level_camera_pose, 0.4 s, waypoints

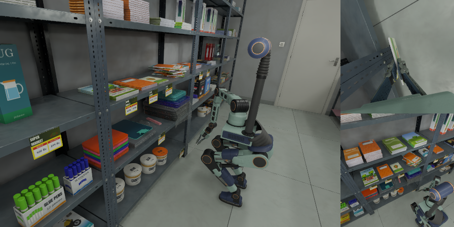R 356 1048 1776, -41 88 23, 78 47 -42, 5. Base. Camera 1263, 2 38 93, 100 -5 0
R589762694459588523578547458005 B500500500

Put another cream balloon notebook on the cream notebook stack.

R595751690458588523577547458000
